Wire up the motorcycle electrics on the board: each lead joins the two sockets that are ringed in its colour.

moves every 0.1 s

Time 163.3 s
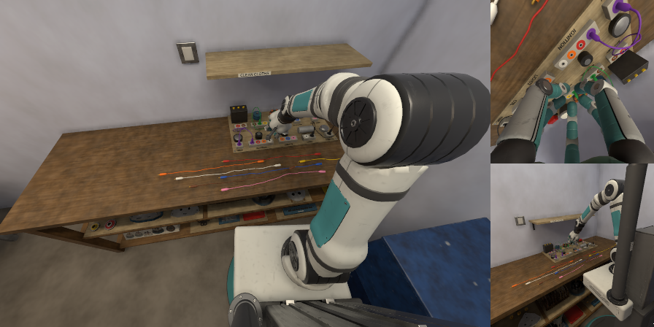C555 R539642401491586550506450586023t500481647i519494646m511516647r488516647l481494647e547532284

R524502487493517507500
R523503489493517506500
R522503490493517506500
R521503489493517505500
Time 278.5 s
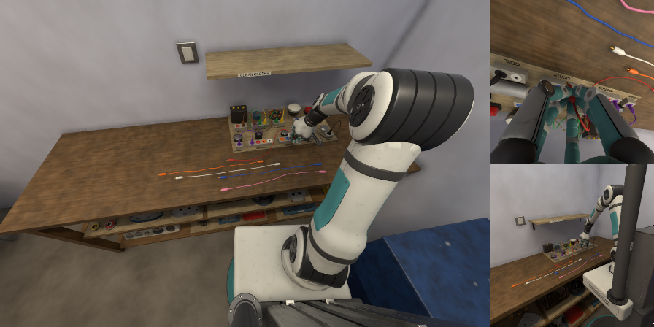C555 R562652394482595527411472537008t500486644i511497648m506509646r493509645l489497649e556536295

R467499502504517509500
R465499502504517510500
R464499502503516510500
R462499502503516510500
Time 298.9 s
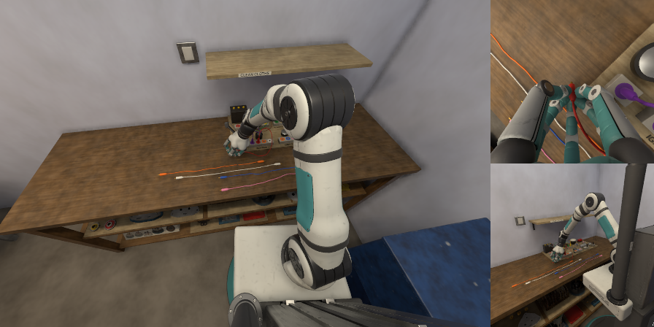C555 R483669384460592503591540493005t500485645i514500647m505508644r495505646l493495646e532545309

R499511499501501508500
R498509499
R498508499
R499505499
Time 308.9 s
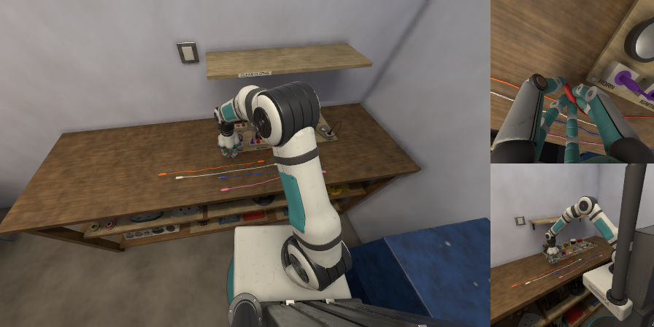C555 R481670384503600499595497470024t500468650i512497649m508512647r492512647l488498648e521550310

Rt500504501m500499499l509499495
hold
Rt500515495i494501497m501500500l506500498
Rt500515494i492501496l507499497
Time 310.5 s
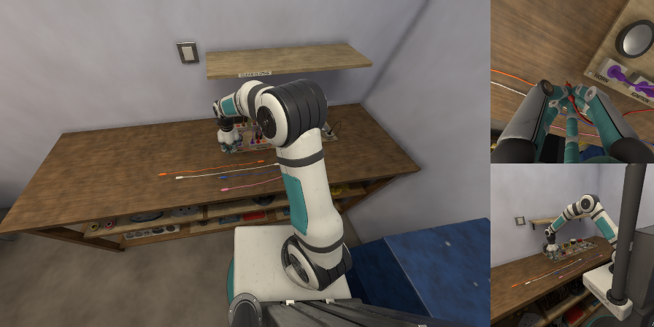C555 R482662384503600499595497470006t500485644i511496648m506507645r494507645l489496648e522547308

R501489499i472510479m487483485r513482484l528510479
hold
hold
R501489499501497500500t500512493r513483485
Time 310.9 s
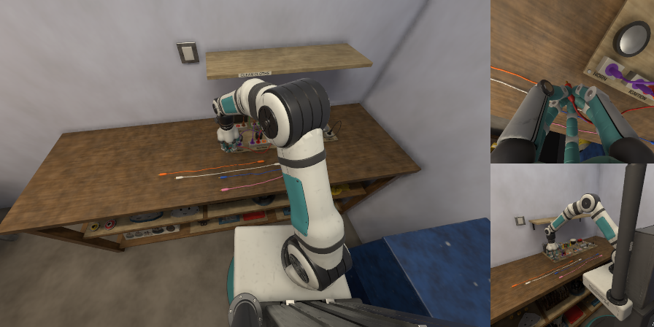C555 R482660384503600499596497471006t500486644i511496648m506507645r494507645l489496648e523547307

R501478500503494500500t500511494i474509481m489485488r512485487l526510481
R502477502505490500500t500509495i475509482m490487489r511486489l524509483
R502482505506485499500i476508483m491488490r510487489
R502486507506483498500t500508496i477508484m491488491r510488490l523508484
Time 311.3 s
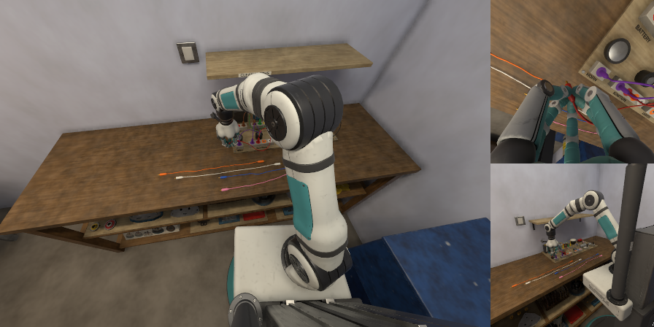C555 R482652386503600507599498488006t500486644i511497648m506508645r494508645l489496648e525543302

R502489508506483498500t500507496m492489491r509488490
R503491508506483497500i478508485r509488491l522508485
R503492508506482496500m492489492r509489491
R502492509506482496500t500506497
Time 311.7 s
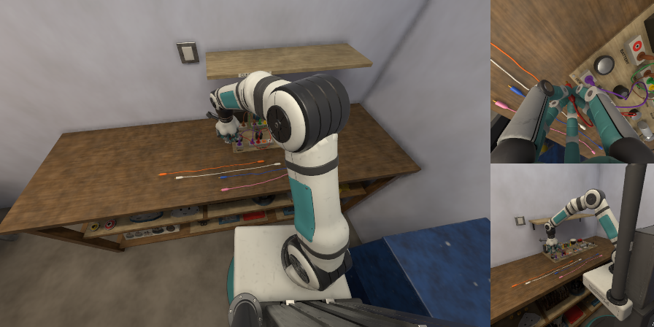C555 R482649390504599516599494511007t500486644i511497648m506508645r494508645l489496648e525542300

R502493510505483496500r508489492l521508485
R503495510505483496500
R503496509505483495500
R503497509505483495500
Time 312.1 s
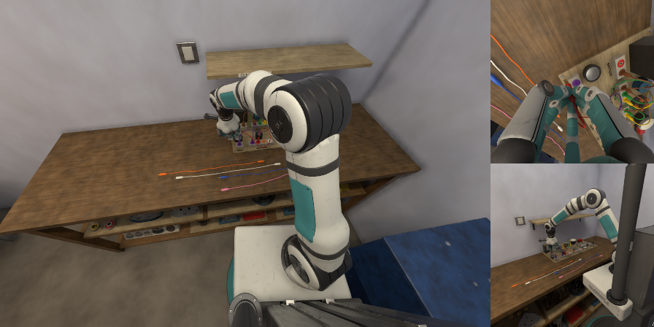C555 R483646395505597525591485538007t500486644i511497648m506508646r494508646l489497648e526541299

R502497509504483495500
R502498509504483494500
R502498509504483494500
R502499509504483494500
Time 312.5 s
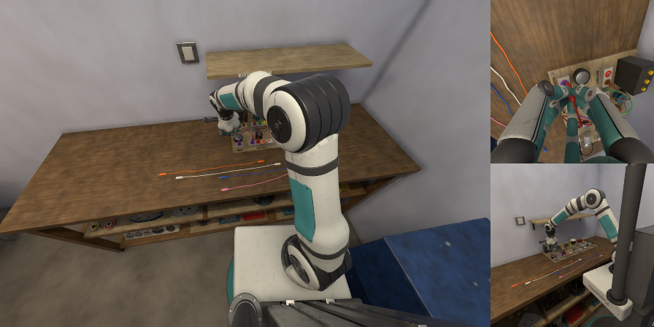C555 R484646400506594532577475559007t500486644i511497648m506508646r494508646l489497648e525541300

R503499510504484494500
R503499510503484493500
R502499510503483493500m492490492r508490492l522508485
R502500510504483493500
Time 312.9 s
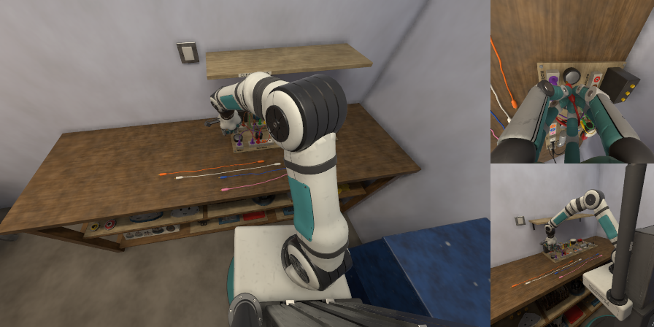C555 R484646405507592538557465574007t500486644i511497648m506509646r494508646l489497648e525542301

R502501510504484493500t500508496i479506487m491487491r509487491l520506488
R503501510503484492500
R503501511503484492500
R503502513503484492500
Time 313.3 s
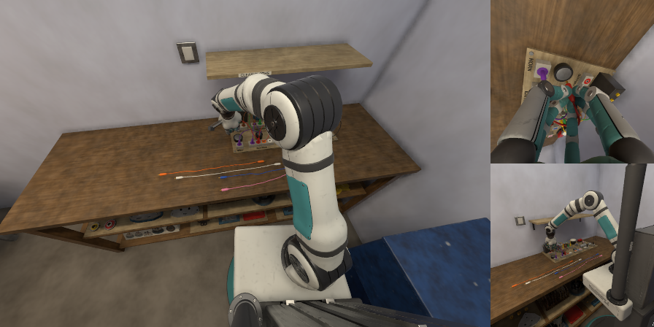C555 R485647410507589544533456583007t500486645i511496648m506508646r494508646l489496648e524543303

R503502515503484492500m491487490r510487490l521507486
R504504522503486493500
R506507530502490495500
R508511538501495497500
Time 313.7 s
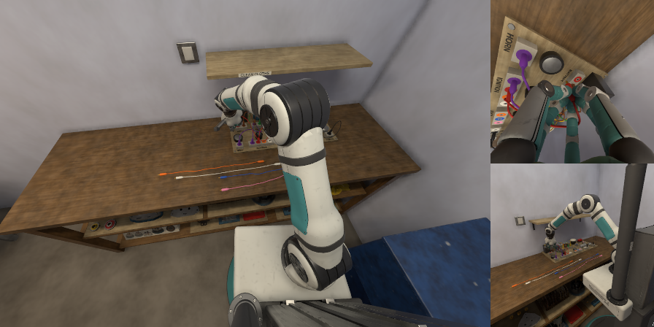C555 R487650421507587548513451586007t500486645i511496648m506508646r494508646l489496648e523547308

R508514542
R507515538
R506515531
R505512523
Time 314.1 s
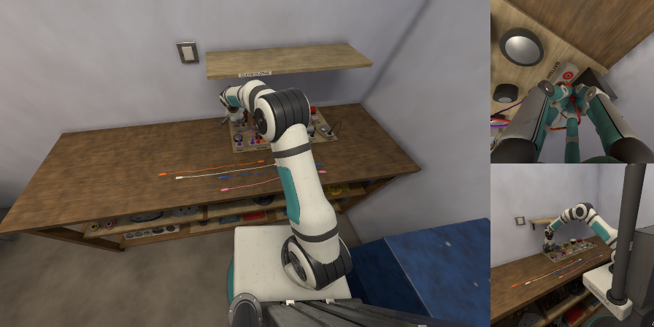C555 R489657437508587548513451586007t500486645i511496648m506508646r494508646l489496648e522558320

R504510517
R502505508
R502501502
hold
hold
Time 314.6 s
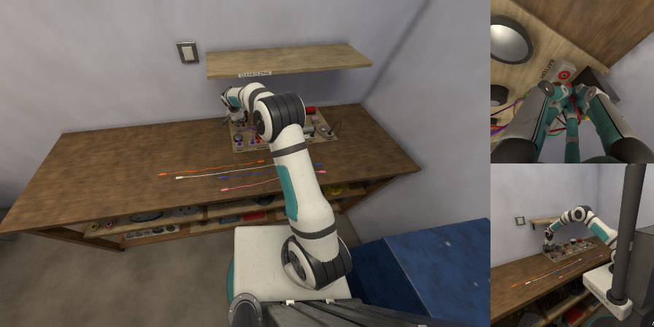C555 R490659440507587549513451586007t500486645i511496648m506508646r494508646l489496648e521563324

R500502498t500510494i476508484m489485488r511485488l524508484
R500505497501499501500t500514492i471509479m486482484r514481484l528509480
R501506497m486481483r514481483l528510479
R501504498i470509478
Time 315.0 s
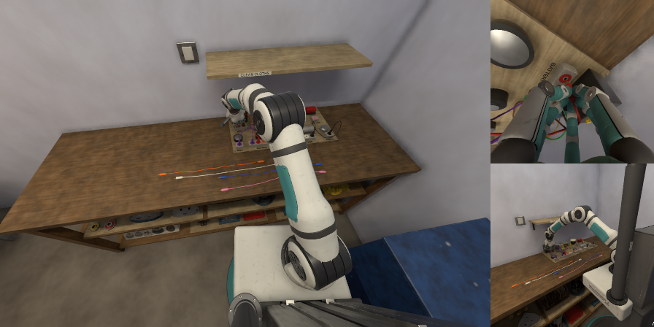C555 R489661440506587549512450586006t500486645i511497648m506508646r495508646l490496648e521562324

R501503499t500514492l529510479
R501503499
R501503499
R501503499
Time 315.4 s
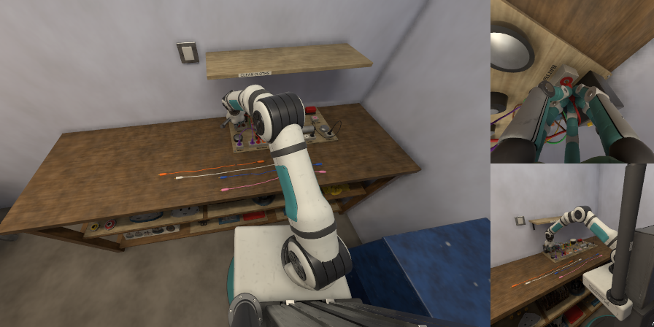C555 R489663440506587550512450586006t500486645i511497648m506508646r495508646l490497648e521563324

R501503499
R501504499
hold
hold
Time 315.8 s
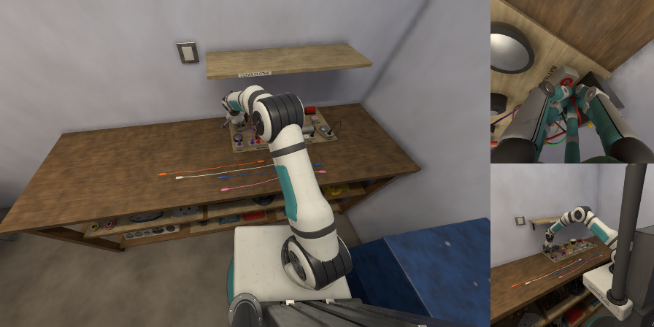C555 R489664440506587550512450586006t500487645i511497648m506508646r495508646l490497648e521563325

hold
R501505499t500520486i462512467m481473473r519473473l537512467
R501507499t500523483i459513462m479471468r521471468l540513462
R501508500r521470468
R501508500l540512462
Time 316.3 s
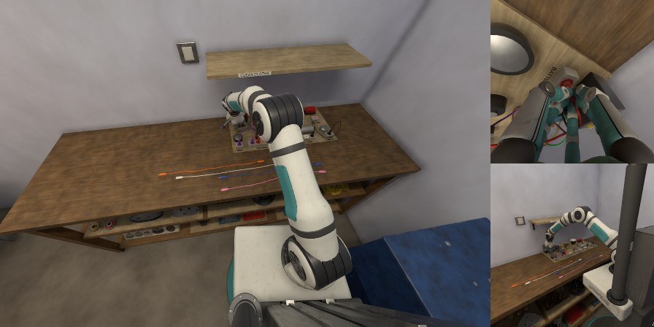C555 R489664441506586550512450586005t500488644i510498648m506508645r495508646l490498648e521564325

R502510500i459512462
R502511501
R502513501
R501511502
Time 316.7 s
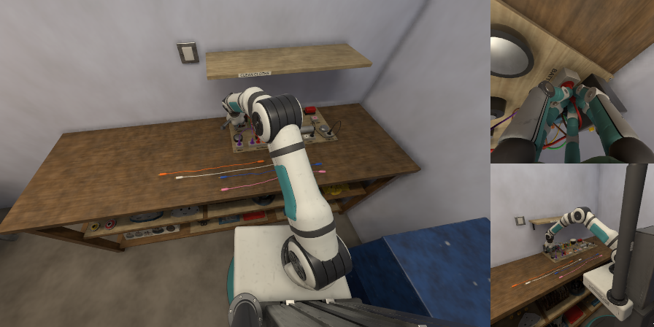C555 R489666441506587550512450586005t500488643i510498648m505508645r495508646l490498648e520565326

R501511501
hold
hold
R501507501
R501504500
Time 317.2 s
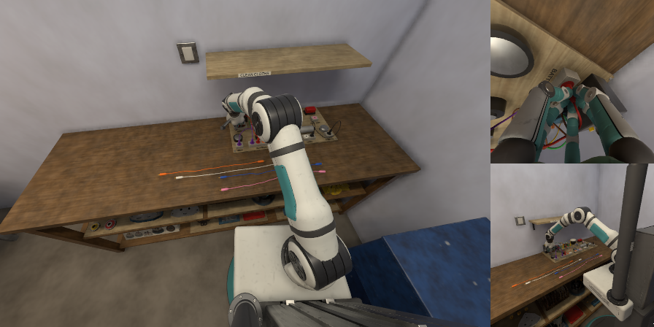C555 R489666441506587550512450586005t500488643i510498648m505508645r495508646l490498648e520565326

R501501499
R501499498
hold
R501499499
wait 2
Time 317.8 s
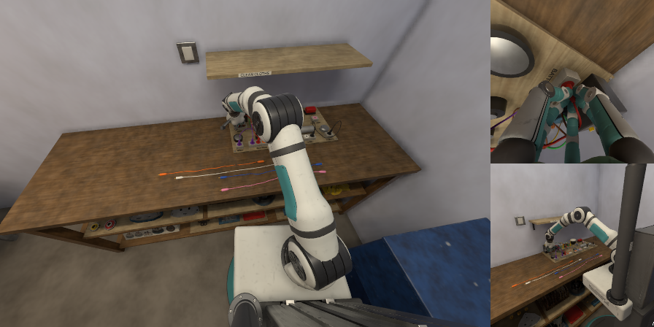C555 R489665440506587549512450586005t500488643i511497648m506508645r495508646l490497648e521564325

R501501499t500519487i462511467m481473472r519473472l537511467
R501502499t500510494i478506482m490485486r510485486l521506483
Rt500497501i500499495m501501498r498501498l500499496
Rt500493503i508497499m506507501r494508501l492497499
Rt500492503i508496499m506508502r493508502l491496499
R501499498t500493503i508496500m506508502r493508502l491496500
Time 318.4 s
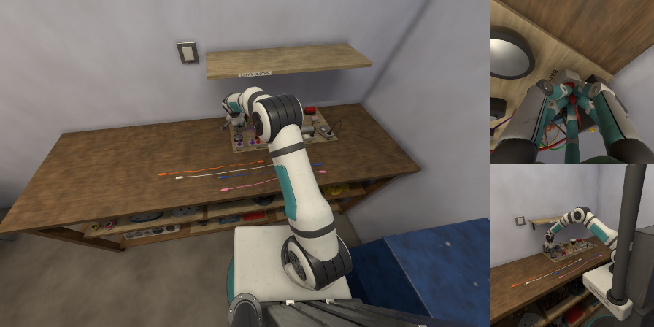C555 R489666440506587549512450586017t500482646i516495646m510513646r491513645l485495646e521564325

R500493494t500498501i504498501m503504501r495506502l496498501
R499489489i501500501m500501500l499500501
R499487485m499499500r498503501
R498486480t500501500
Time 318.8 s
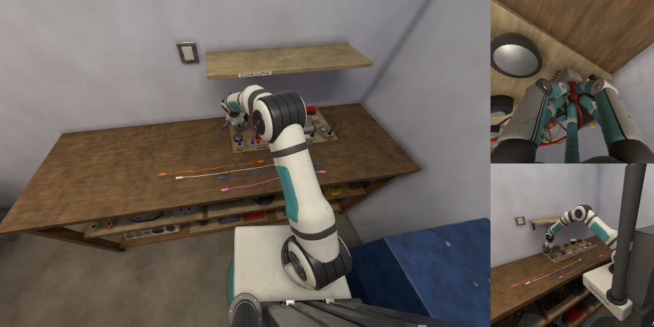C555 R489663436506587550512450586026t500480647i519494647m512517647r486518647l480494647e521560322

R497483474r502498500l501500500
R496480469
R495476462
R494473457
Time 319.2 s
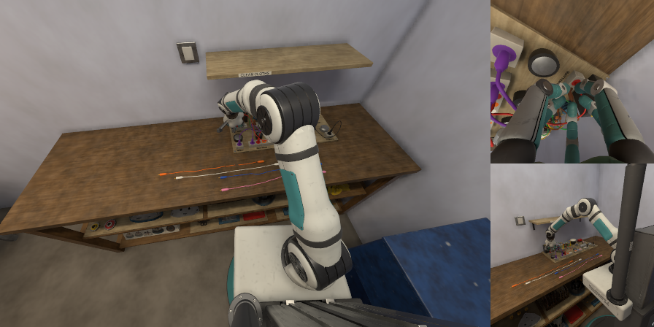C555 R487656425506587550512450586024t500480647i519494647m511516647r488517647l481494647e523550312

R494471454r501499499
R494472454499501500500
R494477453498504502500
R493484454497507505500
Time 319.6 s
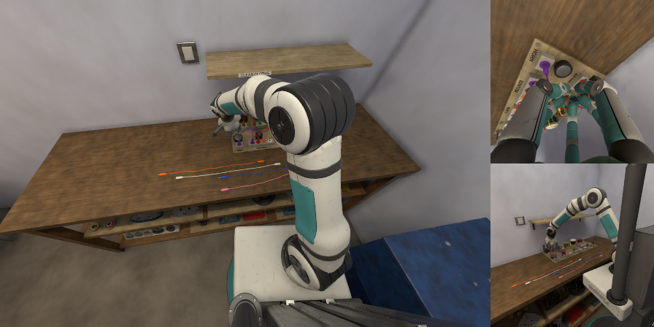C555 R484644404506587549515451586023t500480647i519494647m511516647r489516646l481494647e526539296

R494491460496511508500
R495497466495515509500
R495502471494516509500
R495504474494516509500
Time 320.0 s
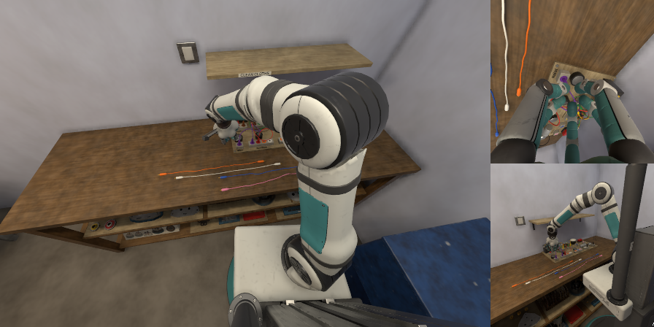C555 R481642388504590542537459583023t500480647i519494647m511516647r489516646l481494647e529535288

R496504476494516508500
R497503477494516508500
R497503478494517508500
R497503478494517507500
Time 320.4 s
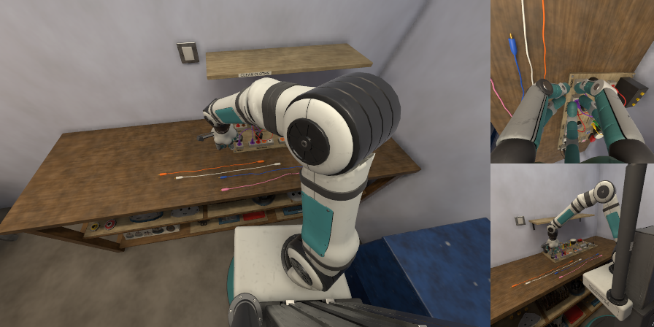C555 R480644379503594535558470576023t500480647i519494647m511516647r489516646l481494647e530534285

R496503478494517507500
R496503478494516506500
R497503478494516506500
R497504478494517506500
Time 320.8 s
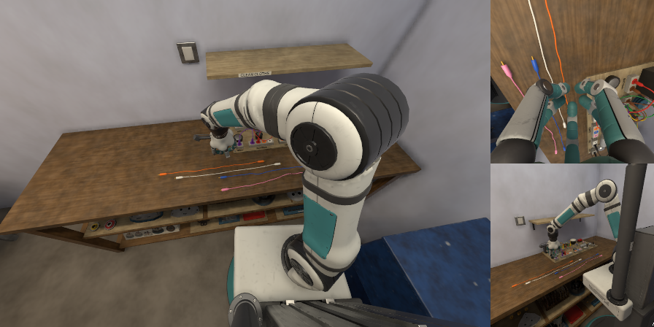C555 R478646369501597525580484559023t500480647i519494647m511516647r489516646l481494647e530534283

R497505477493517505500
R496507477492517504500
R496511477492517503500
R496515479491516502500
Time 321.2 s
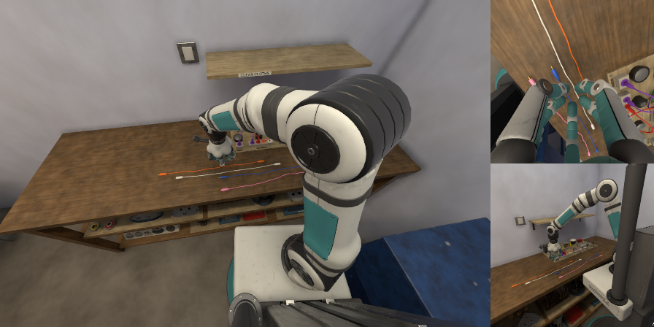C555 R476650359500599514593494537023t500480647i519494647m511516647r489516646l481494647e530534283

R498521485491516501500
R499526492491514500500
R500525497494509499500
R501521499497505499500
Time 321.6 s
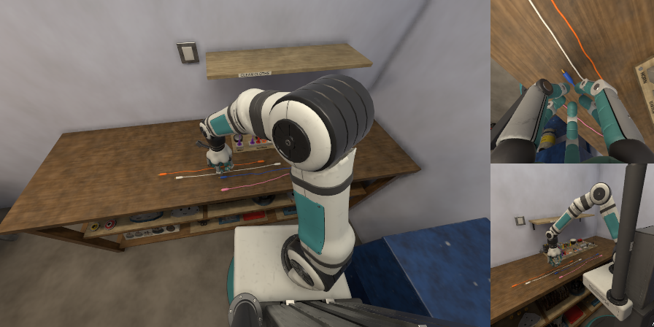C555 R475659354502600502598498520023t500480647i519494647m511516647r489516646l481494647e525537289

R501511499
R501503499
hold
hold
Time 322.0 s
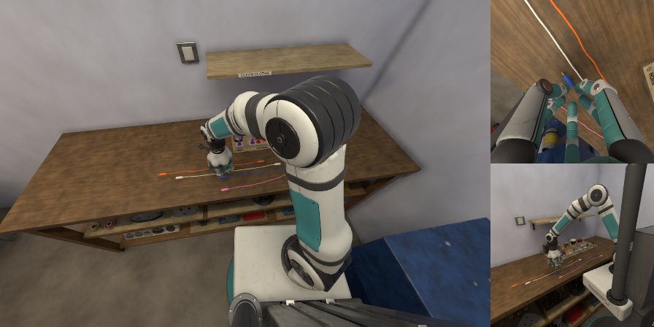C555 R475663354503600501599497517023t500480647i519494647m511516647r489516646l481494647e524538291

Rt500489500i502499500m502502500r498502500l497499500
Rt500488499
Rt500487499
Rt500490500l499500500
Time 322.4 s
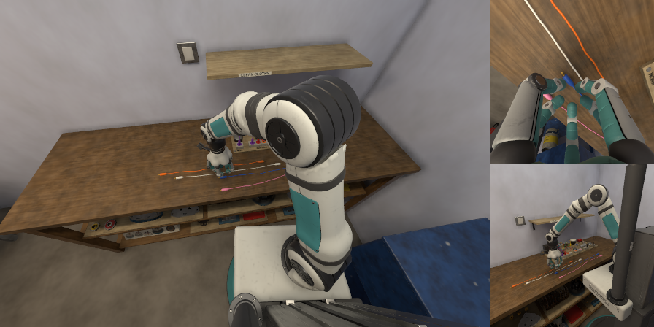C555 R475663354503600501599497517033t500469646i521493647m513518646r487517646l479493647e524538291

hold
hold
Rt500499500
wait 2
Ri496501500l504501500
hold
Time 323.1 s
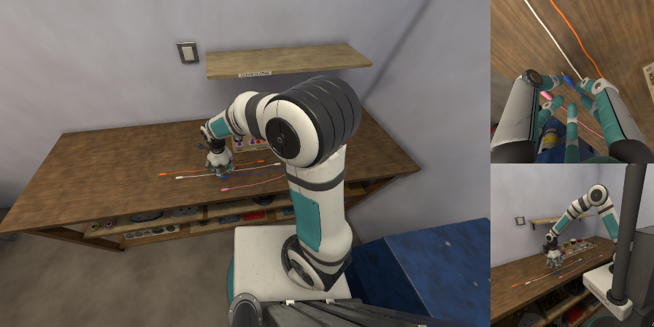C555 R475663354503600501599497517038t500463647i520493647m513518647r487518646l479493647e524538291

hold
hold
hold
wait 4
R502505498
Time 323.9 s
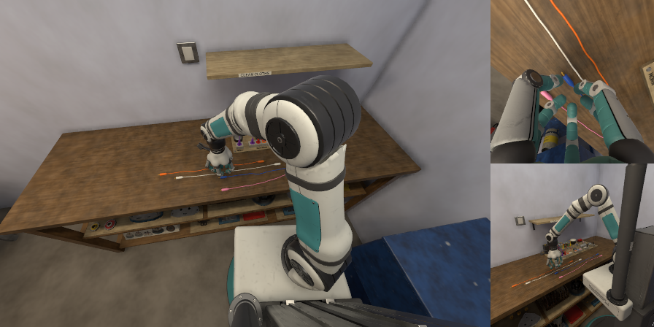C555 R475663354503600501599497517038t500463647i517494647m513518647r487518646l482494647e524538291

R504511497500499500500
R505515496
R505516496
R503516497
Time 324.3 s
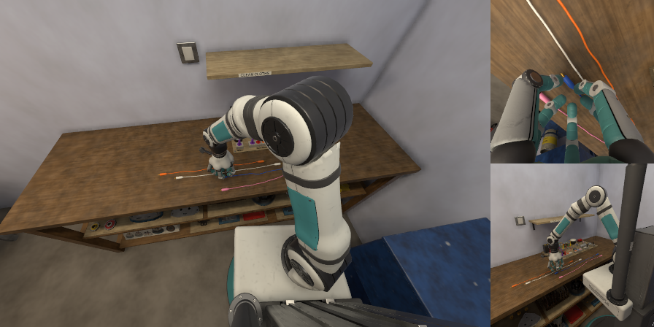C555 R476669353503600501598497518038t500463647i517494647m513518647r487518646l482494647e522539293

R502514498
R501511498
R501508499
R501506499
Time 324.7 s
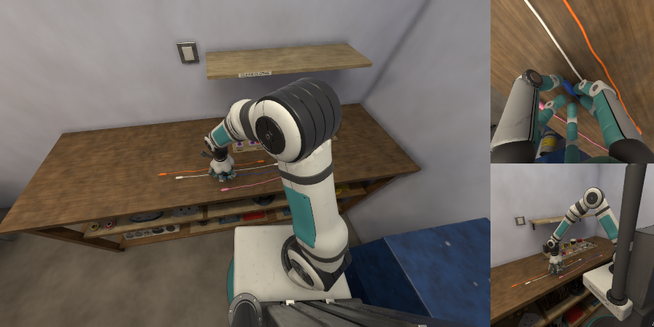C555 R476675353503600501598497518038t500463647i517494647m513518647r487518646l482494647e520541295

R501505499
R501504499
R501503499
Rt500501500
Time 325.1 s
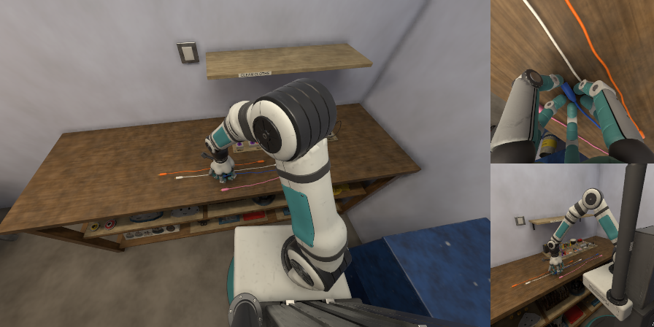C555 R476677353503600501598497518038t500463647i517494647m513518647r487518646l482494647e520542296

Rt500502500
hold
Rt500502500
Rt500501500i497501500m498497500r502497500l503501500
hold
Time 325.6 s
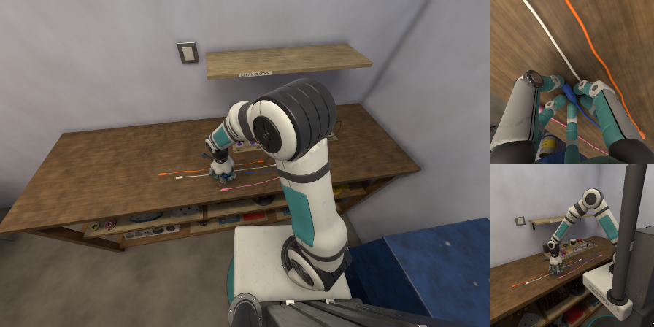C555 R476677353503600501598497518036t500465646i517494647m513518647r487517646l483494647e520542296

Rt500499500i497501500m498497500r502497500l503501500
Rt500497500i497501500m498497500r502497500l503501500
Rt500496500i497501500m498497500r502497500l503501500
Ri497501500m498497500r502497500l503501500
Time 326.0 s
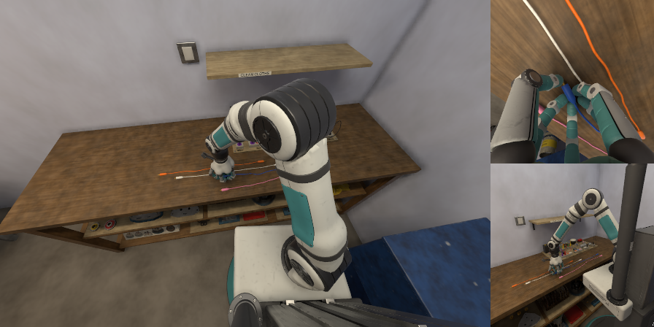C555 R476677353503600501598497518032t500462646i513496647m510514647r490513647l487495647e519542296

Ri497501500m498497500r502497500l503501500
Rt500501500i497501500l503501500
Ri497502500r501499500l503501500
Rl503501500
Ri497502500
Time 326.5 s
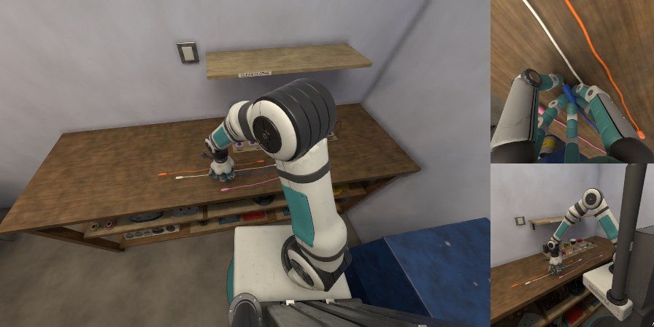C555 R476677353503600501598497518029t500463646i512496649m509512647r491512647l488496649e519542296

Ri495502498r501499499l504501499
Ri494502498r502498499l505501499
Ri492502496l506501498
R501498499t500501500r503497498l508501496
R501495500r503496498
